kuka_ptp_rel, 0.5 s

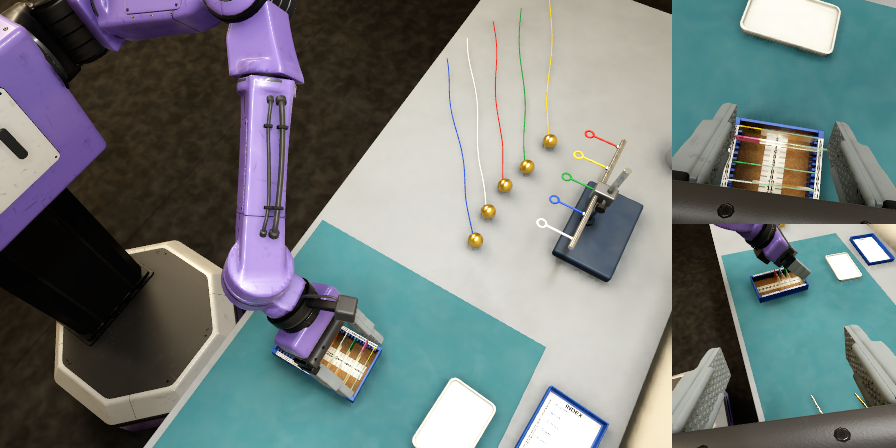R joints 141 84 51 114 122 68 -81, 478 -234 1066, 27 79 -54, 96 -22 16, 94. L joints 113 24 51 98 43 60 78, 631 105 865, 66 3 -75, 4 -100 0, 74. Torso joints 679. Camera 720 -37 1603, -28 37 -89, 84 55 -3

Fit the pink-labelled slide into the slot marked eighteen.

R: PTP_REL {A1 -0.04, A2 -0.06, A3 -0.01, A4 -0.07, A5 0.06, A6 -0.02, A7 -0.05}
L: PTP_REL {A1 4.42, A2 3.19, A3 -1.47, A4 14.54, A5 -6.63, A6 6.43, A7 7.75}
L: GRIP(70.7)
